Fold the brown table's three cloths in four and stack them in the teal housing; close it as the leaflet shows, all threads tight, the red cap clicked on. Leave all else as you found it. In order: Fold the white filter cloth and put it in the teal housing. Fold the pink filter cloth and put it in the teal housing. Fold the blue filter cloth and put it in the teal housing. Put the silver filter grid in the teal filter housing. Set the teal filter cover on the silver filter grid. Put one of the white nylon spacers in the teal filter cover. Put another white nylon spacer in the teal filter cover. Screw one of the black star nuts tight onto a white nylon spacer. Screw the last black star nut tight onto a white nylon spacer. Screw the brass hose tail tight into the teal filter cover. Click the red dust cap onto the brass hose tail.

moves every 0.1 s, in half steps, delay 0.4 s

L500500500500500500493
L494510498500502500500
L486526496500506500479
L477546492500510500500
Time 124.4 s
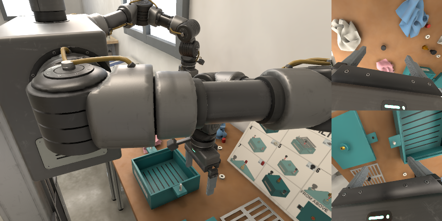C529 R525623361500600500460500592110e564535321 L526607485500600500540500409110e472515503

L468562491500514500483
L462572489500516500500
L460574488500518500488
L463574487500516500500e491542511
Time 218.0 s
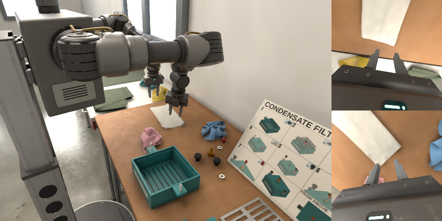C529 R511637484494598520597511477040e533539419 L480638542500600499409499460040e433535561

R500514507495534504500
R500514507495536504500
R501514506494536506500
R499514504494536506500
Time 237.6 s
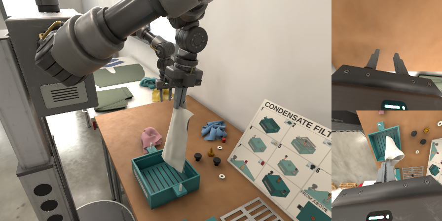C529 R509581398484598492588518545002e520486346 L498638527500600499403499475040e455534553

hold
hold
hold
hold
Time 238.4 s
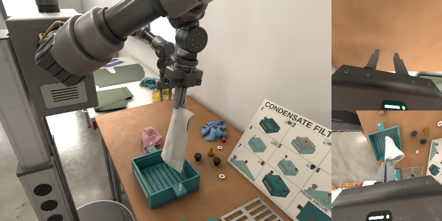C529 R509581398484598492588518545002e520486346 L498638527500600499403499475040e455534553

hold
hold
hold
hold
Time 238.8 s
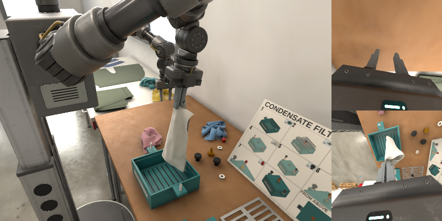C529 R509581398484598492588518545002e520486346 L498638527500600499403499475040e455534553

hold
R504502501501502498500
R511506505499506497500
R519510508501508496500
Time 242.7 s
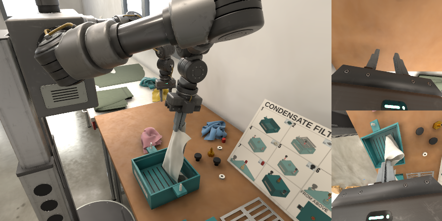C529 R508603397480598492590522538002e529505349 L498638527500600499403499475040e455534553

R476524486497498505500
R474524488497498505500e508538498
R474524488498496506500
R473526487498496506500
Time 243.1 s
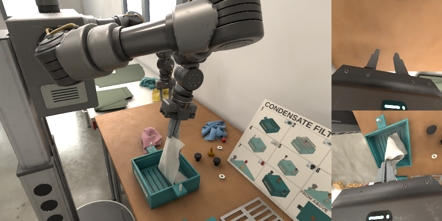C529 R503608394475596489588527539002e530509350 L498638527500600499403499475040e455534553

R473524487498498506500
R473524487497498505500
R473524487497498505500
R474522488497498505500
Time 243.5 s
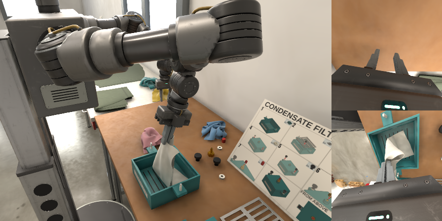C529 R498613391472595487586531541002e532515349 L498638528500600499403499475040e455534553

R473522487498498506500
R474522485499498504500
R474524485498498503500
R473522487497498505500
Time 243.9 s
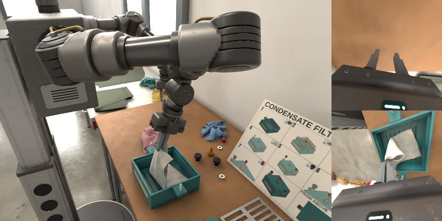C529 R493618389469594485584535541002e533521350 L498638528500600499403499475040e455534553

R474522488
R478518490499498504500
R484516492
R488512492498500503500
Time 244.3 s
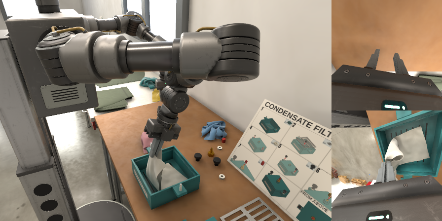C529 R487623386466593483583538542002e533526351 L498638527500600499403499475040e455534553

R493506496
hold
hold
hold
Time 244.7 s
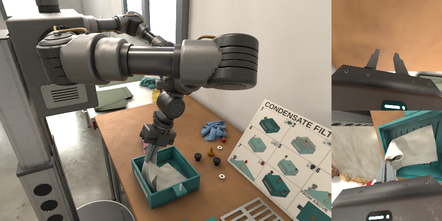C529 R484627384464592482581540542002e534530351 L498638528500600499403499475040e455534553

hold
R506502502501498498500
R514506504501496498500
R521510509501494498500
R527512510501494498500
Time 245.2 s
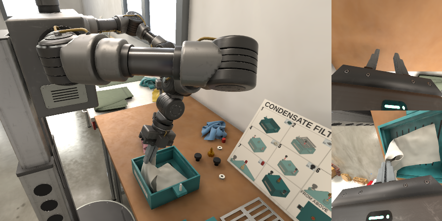C529 R483627384463591481581541542002e534531352 L498638528500600499403499475040e455534553

R528514512502494497500
R528514512502494497500
R528516512501492496500
R527518513501492496500
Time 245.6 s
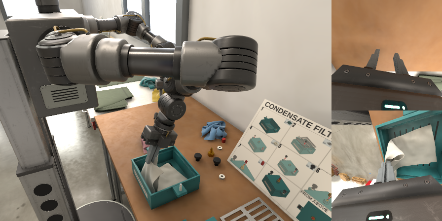C529 R485628385465592481581540544002e534532352 L498638527500600499403499475040e455534553

R526520515502494497500
R523520515502494497500
R523520515502494497500
R522522514502494497500
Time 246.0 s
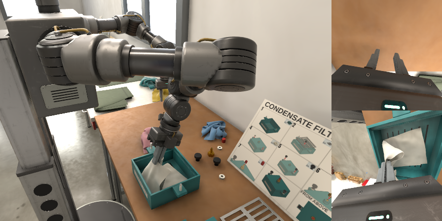C529 R491631387467593481579538548002e534533354 L498638527500600499403499475040e455534553

R522524514502494497500
R519524515502494497500
R519524515502494497500
R517526514502496497500
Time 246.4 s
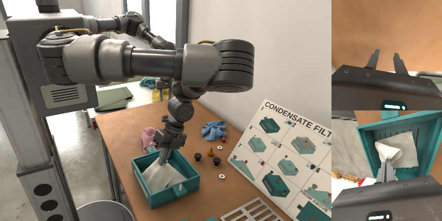C529 R496635390470593480578536551002e535535358 L499638527500600499403499475040e455534553

R516526513502496497500
R512522510502496497500e498524506
R511518509e498524496
R508514506501498498500e497524493
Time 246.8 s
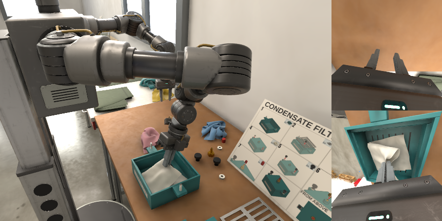C529 R500640393473594480577533555002e535538361 L498638527500600499403499475040e455534553

hold
hold
hold
hold
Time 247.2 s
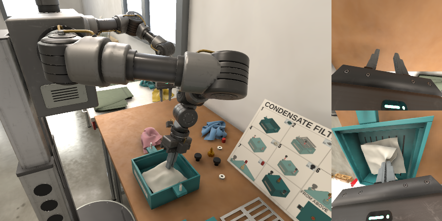C529 R503645395475595481576531557002e535542362 L498638528500600499403499475040e455534553

R500502500
R502506501
R501512503
R501514503
R501516503
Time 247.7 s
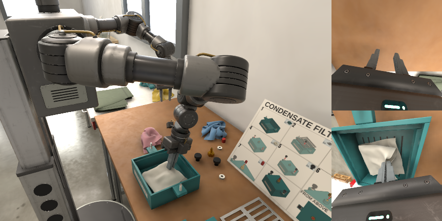C529 R503645396476595481576531558002e535544362 L498638528500600499403499475040e455534553

R502514504
R502512504
R502508501
R500504500502500501500
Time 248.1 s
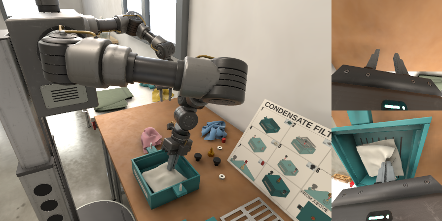C529 R504648396475595481576531558002e534545363 L499638527500600499403499475040e455534553

hold
hold
hold
R500500507
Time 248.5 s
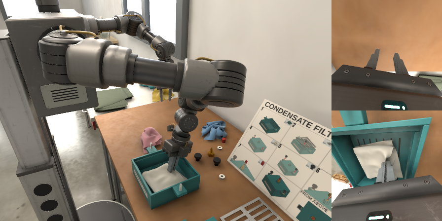C529 R504650397476595481576531558002e534547364 L499638528500600499403499475040e455534553

R501500513
R499500512
hold
hold
hold
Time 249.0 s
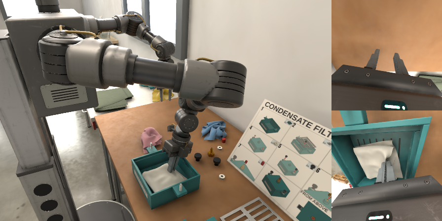C529 R504650397475595482576531558002e534547363 L498638527500600499403499475040e455534553

R500500500501500498531
hold
hold
hold
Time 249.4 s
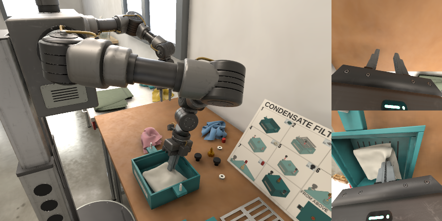C529 R504650398475595482576531558002e534547365 L498638527500600499403499475040e455534553

hold
hold
hold
hold
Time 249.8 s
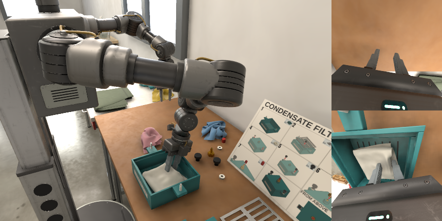C529 R504650398476595482576530558033e534547364 L498638528500600499403499475040e455534553

R501488498
R503474499499500502500
R505460503
R504452508498502499503
R500450514501508496500
R498450521503514492500
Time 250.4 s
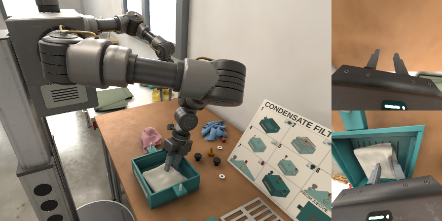C529 R504649398476595482576530558033e534547364 L499638528500600499403499475040e455534553

R499452523502520489500
R498452528502524489500
R496454531503526488500
R496454531505524489500
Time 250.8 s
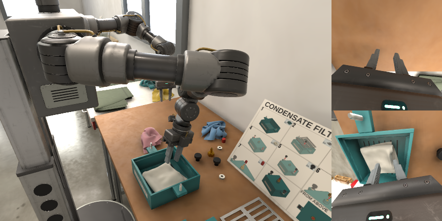C529 R505640400476596483578529555036e535541364 L498638528500600499403499475040e455534553

R496458528505522489500
R496462524504520491500e498466513
R497470519502516494500
R498478513501512496500
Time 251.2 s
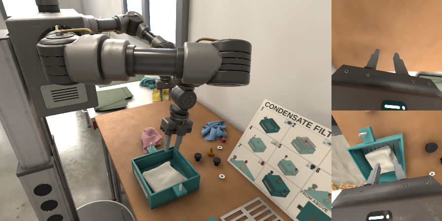C529 R504630406482598489588521542036e535534364 L499638527500600499403499475040e455534553

R497488508
hold
R500500500
hold
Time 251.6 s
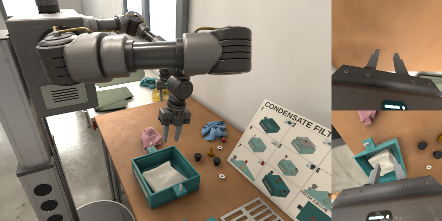C529 R504623410487599493594515531036e535528366 L498638527500600499403499475040e455534553

hold
R497502519501498498500
R494504542501496498500
R492506567502494501500
R490508580502492501500
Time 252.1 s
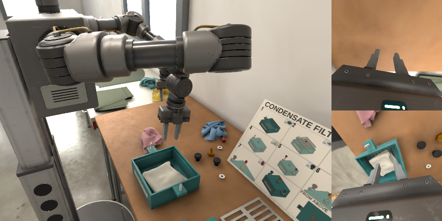C529 R504622411487599493595514529036e535527366 L499638527500600499403499475040e455534553

R488510588502492501500
R487510589503492499500
R488512588503492499500
R489516586503492499500
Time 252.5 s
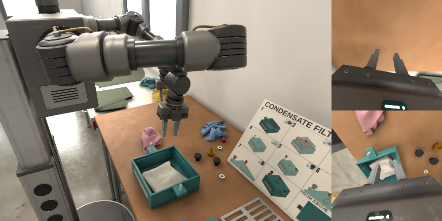C529 R503623420487599493594514532036e535528374 L498638527500600499403499475040e455534553

R490526584503494499500
R488536580503496499500
R488548573e473532571
R489554567
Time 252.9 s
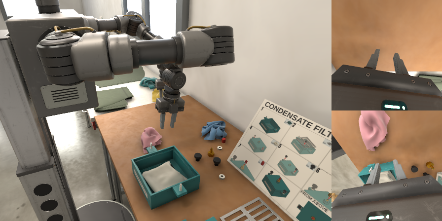C529 R500625438488599494592514537036e533531391 L498638528500600499403499475040e455534553

R490554558
R490552551
R492542538
R494530527
